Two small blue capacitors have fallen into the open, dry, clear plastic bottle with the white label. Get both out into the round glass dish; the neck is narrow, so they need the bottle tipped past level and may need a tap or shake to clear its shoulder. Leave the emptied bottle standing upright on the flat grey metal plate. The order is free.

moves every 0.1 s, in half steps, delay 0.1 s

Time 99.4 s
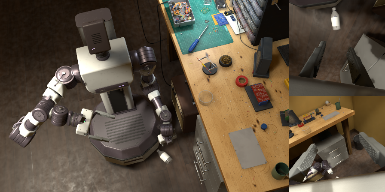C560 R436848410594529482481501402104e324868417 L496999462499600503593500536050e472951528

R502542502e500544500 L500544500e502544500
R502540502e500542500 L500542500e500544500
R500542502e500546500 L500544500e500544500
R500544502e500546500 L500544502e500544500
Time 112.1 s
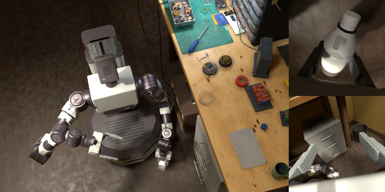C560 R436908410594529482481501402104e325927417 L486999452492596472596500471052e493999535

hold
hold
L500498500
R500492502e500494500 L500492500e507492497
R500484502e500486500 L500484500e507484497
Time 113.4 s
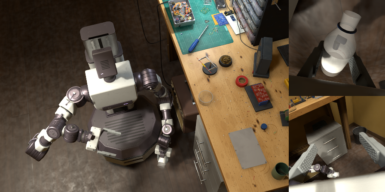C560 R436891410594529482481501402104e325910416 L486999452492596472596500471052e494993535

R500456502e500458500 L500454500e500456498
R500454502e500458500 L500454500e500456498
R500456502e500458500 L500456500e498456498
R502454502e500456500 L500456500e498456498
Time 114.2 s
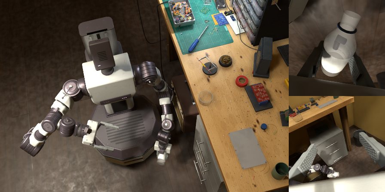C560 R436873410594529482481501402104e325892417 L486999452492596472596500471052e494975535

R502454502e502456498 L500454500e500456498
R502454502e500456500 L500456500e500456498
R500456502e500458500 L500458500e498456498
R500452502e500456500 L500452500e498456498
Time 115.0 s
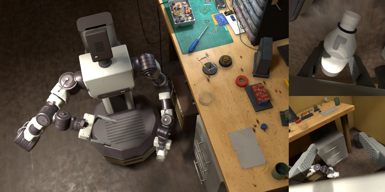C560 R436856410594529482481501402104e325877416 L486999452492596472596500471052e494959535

R499454504e500458500 L500456502e500456498
R502454502e500456500 L502454500e498456498
R502454502e502456498 L500452500e498456498
R502454502e502456498 L500454500e500456498
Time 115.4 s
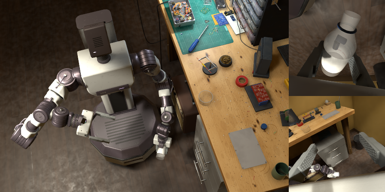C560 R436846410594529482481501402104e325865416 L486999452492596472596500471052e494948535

R500454502e500458500 L500456500e500456498
R500456502e500458500 L500456500e500456498
R500454502e500458500 L500454502e500456498
R499454504e500456500 L500454500e500456498
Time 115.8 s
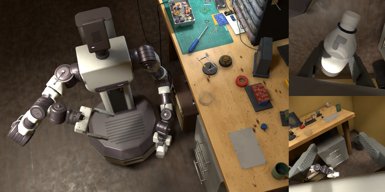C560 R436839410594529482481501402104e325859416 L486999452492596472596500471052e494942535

R501454504e500458500 L502456500e498456498
R502458502e500460500 L500458500e499456496
R502460502e500462500 L500460502e499454496
R500470502e498470502 L500468502e499460494
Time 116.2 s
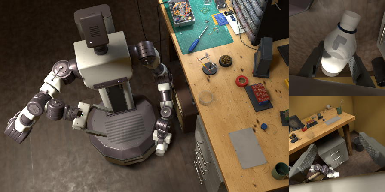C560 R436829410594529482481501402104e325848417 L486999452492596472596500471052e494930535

R500476502e498478502 L500476502e499472496
R500486502 L500486502e501486496
Le500496498
hold
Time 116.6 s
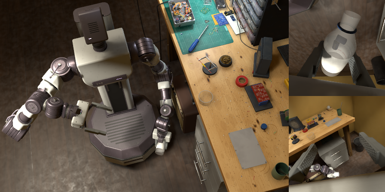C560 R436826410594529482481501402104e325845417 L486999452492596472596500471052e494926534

L500498500
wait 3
R502492502 L500492500
R502486502e502488498 L500486500e500488498
R499476504e500480500 L502478502e500478498
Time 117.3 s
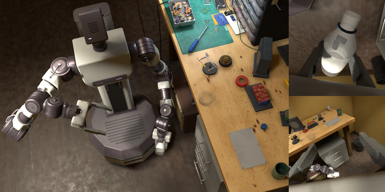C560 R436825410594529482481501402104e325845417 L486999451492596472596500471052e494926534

R499468504e500472500 L502470502e500468498
R499462504e500466500 L500462502e498464498
R502454502e502458498 L500454500e500458498
R502448502e502452498 L500448500e500456500
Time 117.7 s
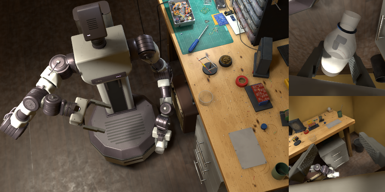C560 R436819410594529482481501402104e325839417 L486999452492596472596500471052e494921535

R502444502e503448497 L500444500e502454502
R500446502e502450498 L500446502e500456500
R499452504e502454498 L500450502e500456500
R499456504e500458500 L500456502e498456498
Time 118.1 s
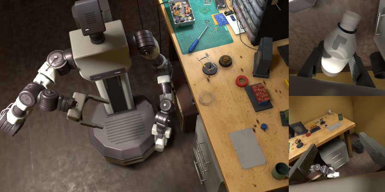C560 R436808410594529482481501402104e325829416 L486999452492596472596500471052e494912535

R502456502e500458500 L500456500e499456496
R502452502e500456500 L500454500e501456496
R502454502e500458500 L500454500e501456496
R499454504e500458500 L500454502e500456498
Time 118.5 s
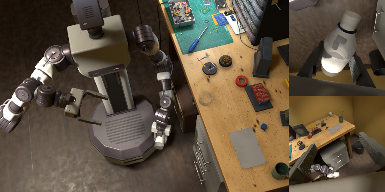C560 R436799410594529482481501402104e325820416 L486990452492596472596500471052e494903535

R499456504e500458500 L500456502e498456498
R500452502e502456498 L500454502e500456498
R502454502e502458498 L502454500e500456498
R502456502e500458500 L502454500e501456496
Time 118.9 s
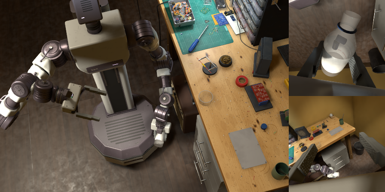C560 R436789410594529482481501402104e325809416 L486980452492596472596500471052e495891535

R501454504e500456500 L500454500e498456498
R499454504e500456500 L500454502e498456498
R499454504e500458500 L500454502e498456498
R500454502e502456498 L500454502e500456498
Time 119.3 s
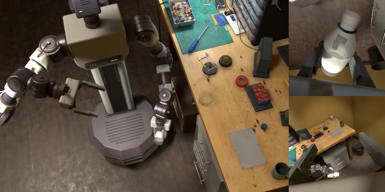C560 R436781410594529482481501402104e325802416 L486972452492596472596500471052e494885535

R502454502e502458498 L500456500e501458496
R502456502e502458498 L500456500e501458496
R502456502e500458500 L502456502e500456498
R499454504e500456500 L500454502e500456498
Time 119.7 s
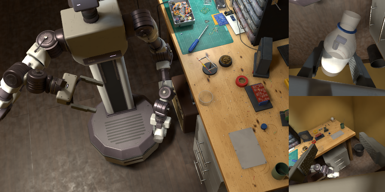C560 R436772410594529482481501402104e325791416 L486962452492596472596500471052e494874535

R499454504e500458500 L500456502e500456498
R499454504e500458500 L500456500e499456496
R502452502e502456498 L502452502e498454498
R502450502e502454498 L500450500e500454498
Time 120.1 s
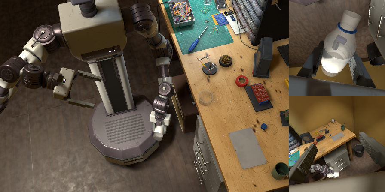C560 R436762410594529482481501402104e325782416 L486953452492596472596500471052e494865535

R502454502e500458500 L500454502e500456498
R499458504e500460500 L500458502e501458496
R499456504e500460500 L502456502e498458498
R499454504e502458500 L500454502e498458498
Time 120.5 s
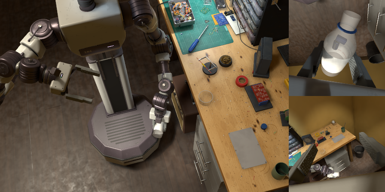C560 R436754410594529482481501402104e325773417 L486945452492596472596500471052e494856535

R502454502e502456498 L500454500e501456496
R502458502e500460500 L500460502e501456494
R501466504e498466502 L502466500e500456492
R499474504e498474502 L500474502e499466494
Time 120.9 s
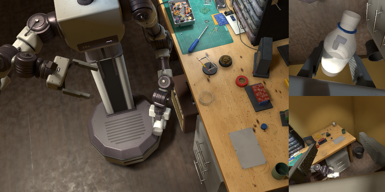C560 R436746410594529482481501402104e325766416 L486937452492596472596500471052e495849535

R499482504e500484500 L500480502e499478496
R500490502e502494498
Re502498498
hold
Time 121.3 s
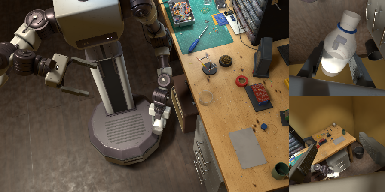C560 R436744410594529482481501402104e325763417 L486935452492596472596500471052e494844534

hold
hold
L508476494497508495500
L515454487494518490500
L527434480489526485500
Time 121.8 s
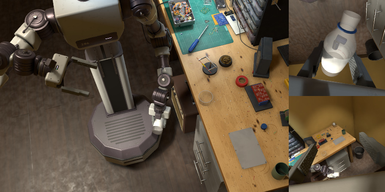C560 R436744410594529482481501402104e325762417 L487932451493595471595497468052e496843535

L532428477488528483500
L537424474486530480500
L539426474485532478500
L540430476485530476500
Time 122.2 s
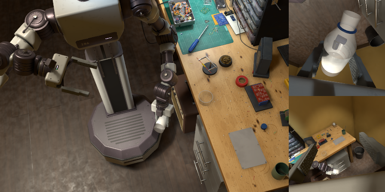C560 R436743410594529482481501402104e325762417 L493918446498593464585483451052e506839537

L542430477485530476500
L544434477485528476500
L548436478483528474500
L547442482484526472500
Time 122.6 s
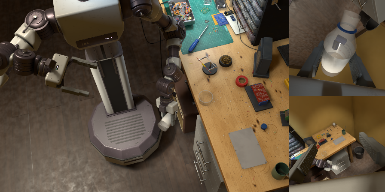C560 R436743410594529482481501402104e325762417 L502904441505589454569464437052e516834539

L549442483484524472500
L546446486486522472500
L548448486484520470500
L550452489485520466500
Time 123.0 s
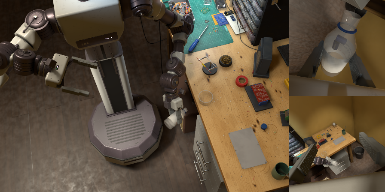C560 R436743410594529482481501402104e325762417 L510894438512583445551447432052e522829541

L551452491485518466500
L548454495486514464500
L548456497486512464500
L545458500486510462500
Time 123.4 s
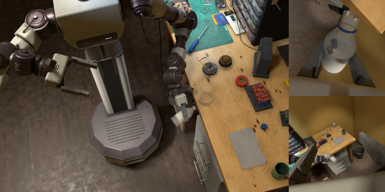C560 R436743410594529482481501402104e325762417 L521884435524571434526430434052e525825546

L547458502489508460500
L542460504491504459500
L541460507491502459500
L539460511493500459500
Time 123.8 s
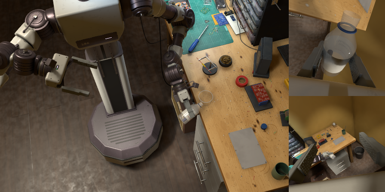C560 R436743410594529482481501402104e325762417 L530877435536560428505422438052e522826549

L536460514493498457500
L531460515495494458500
L529460519497492458500
L524458520499490461500
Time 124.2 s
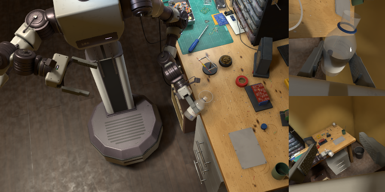C560 R436743410594529482481501402104e325762417 L538868438553542427481422441052e512831551

L520462521500490463500
L511474515500492475500
L505490507
hold
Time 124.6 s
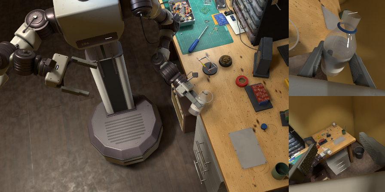C560 R436743410594529482481501402104e325762417 L541862441564530430469427440052e506834551

hold
hold
L500498502
hold
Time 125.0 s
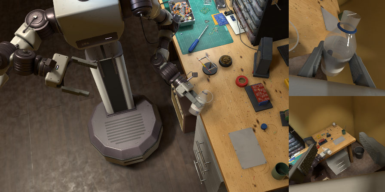C560 R436743410594529482481501402104e325762417 L541862441565530430468427440052e505835551

hold
L499498504
hold
hold
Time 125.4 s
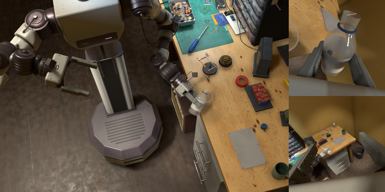C560 R436743410594529482481501402104e325762417 L541862441565530430468427440052e505835551

hold
L500498502487494513500
L500498500473488529500
L498498502462482542500
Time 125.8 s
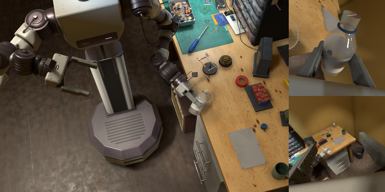C560 R436743410594529482481501402104e325762417 L541862441565529430478419445052e504835551

L498498502456480547500
L498498502452480550500
L498498500452480549500
L498500502457482546500
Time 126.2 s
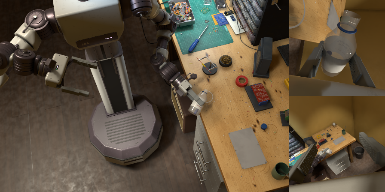C560 R436743410594529482481501402104e325762417 L541862441565529430514405473052e502836552

L500498502464484539500
L504498499469488530500
L507498495473490520500
L507498495478492515500
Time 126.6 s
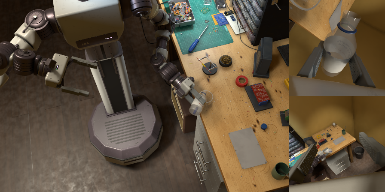C560 R436743410594529482481501402104e325762417 L541862440565528429535406495052e500836552

L507496495481494512500
L507496497486496509500
L506496499488496506500
L506496501488496506500
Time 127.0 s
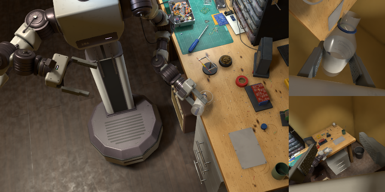C560 R436743410594529482481501402104e325762417 L543862439566525429542410508052e499837552

L504496501488498508500
L504496501488498508500
L506496501490498506500
L506498501490496506500
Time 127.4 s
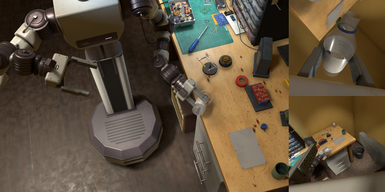C560 R436743410594529482481501402104e325762417 L544861439566522428546413516052e499837552

L505498503488498508500
L503496505488498508500
L503496505488498506500
L503494505488496508500
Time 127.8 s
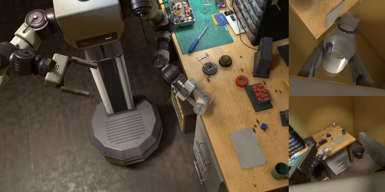C560 R436743410594529482481501402104e325762417 L545861439566520428550416523052e499836552

L505496505486496509500
L506494508483496511500
L508494510478496514500
L511490515474496517500
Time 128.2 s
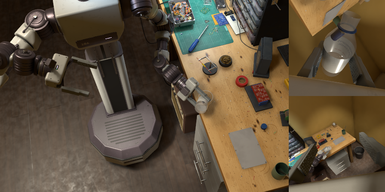C560 R436743410594529482481501402104e325762417 L546860440567517428555423533052e498837552

L512490517469496520500
L516488520466496521500
L515488522466496523500
L515486524466496521500
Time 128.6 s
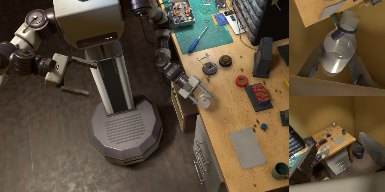C560 R436743410594529482481501402104e325762417 L548858443567510427563440549052e498835555

L515486524465496521500
L513488524466498521500
L511490523471498518500
L507494516481500512500
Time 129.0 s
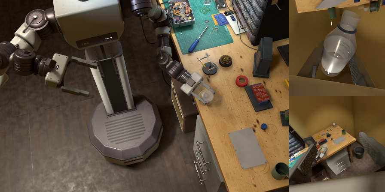C560 R436743410594529482481501402104e325762417 L552856448568503427570465563052e497834559

L503496507
hold
hold
L500498502514500485500
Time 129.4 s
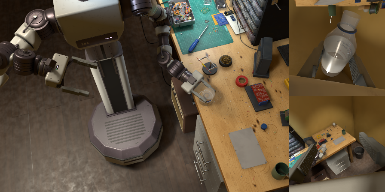C560 R436743410594529482481501402104e325762417 L552856449568501426570469564052e497833559

L500498502530500468500
L500498502544500453500
L500500502549500446500
L500500502555502439500e526496494
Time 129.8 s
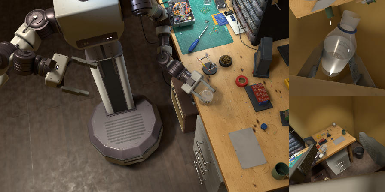C560 R436743410594529482481501402104e325762417 L552856449568502427557435551052e499833559

L502498502560502436500
L500498500562500434500
L500498500560500434500
L500498502558502435500
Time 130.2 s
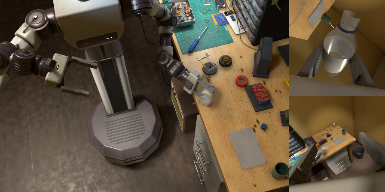C560 R436743410594529482481501402104e325762417 L552856449568502427525405521052e503832558

L500498502555502441500
L499500504549500448500
L500500500541500456500
L509498490537500465500
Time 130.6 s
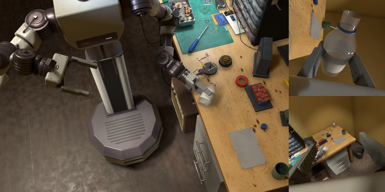C560 R436743410594529482481501402104e325762417 L552856449568502427482403482052e506831557

L520496476533502473500
L529496462532502475500
L535498453532502477500
L541498446532502479500
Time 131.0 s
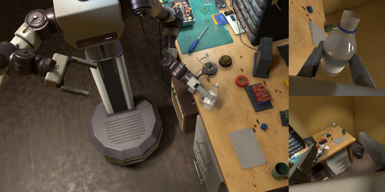C560 R436743410594529482481501402104e325762417 L557855442568506427465415461052e512831552

L546498441534504477500
L550500435534504477500
L553500428532504477500
L556502425532504479500
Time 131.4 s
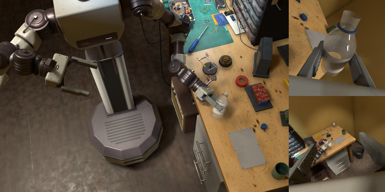C560 R436743410594529482481501402104e325762417 L568856428568511427451433444052e520831540

L556502425532506479500
L556504425534506479500
L556508425534506479500
L553514428532506479500
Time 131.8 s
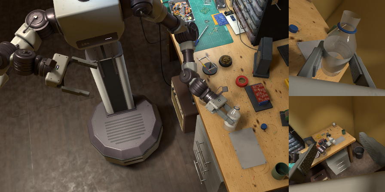C560 R436743410594529482481501402104e325762417 L578857414567517428442452434052e526830529

L550518433529508480500
L542520440529508482500
L539520447529508482500
L531524454529508482500
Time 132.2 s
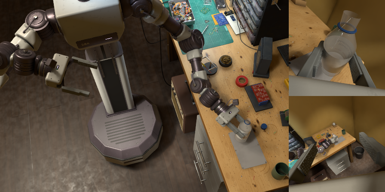C560 R436743410594529482481501402104e325762417 L588861401567522429433475430052e531827514

L527526461528510484500
L519530471525508487500
L511532486521506490500
L501534494512504494500
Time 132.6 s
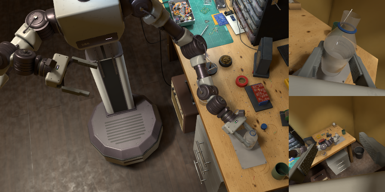C560 R436743410594529482481501402104e325762417 L594868393565529430427497431052e533825502

L498528500505502497500
L496522501
L497516503
hold
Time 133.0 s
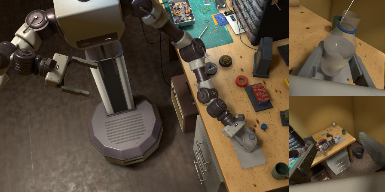C560 R436743410594529482481501402104e325762417 L594872393565529430427500432052e531825499

hold
hold
hold
L500498502500500500540
L500498502500500500540
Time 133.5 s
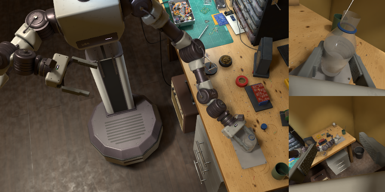C560 R436743410594529482481501402104e325762417 L594873393565530430427500432052e530826499

L498498502500500500540
hold
hold
hold
